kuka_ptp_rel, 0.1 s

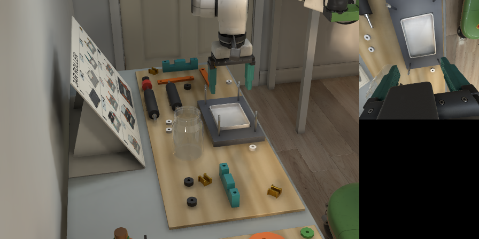R joints 41 97 -88 120 -83 89 -16, 668 115 148, 0 0 -100, -100 -9 0, 87. Torso joints 326. Base. Camera 884 1283 796, -6 -84 -54, -100 8 -3

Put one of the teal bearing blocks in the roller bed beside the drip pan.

PTP_REL {A1 -3.85, A2 0.30, A3 -0.29, A4 -2.49, A5 0.21, A6 -0.05, A7 1.34}
GRIP(69.0)
